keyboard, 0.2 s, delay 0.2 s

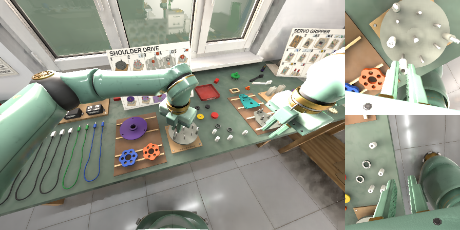R 316 322 194, 0 100 -1, 34 -1 -94, 20. L 15 378 240, -1 100 1, 85 1 -52, 13. Base. Head 0 51. Camera 494, 0 78 63, 100 0 0

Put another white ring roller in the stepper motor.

L> f4 x2
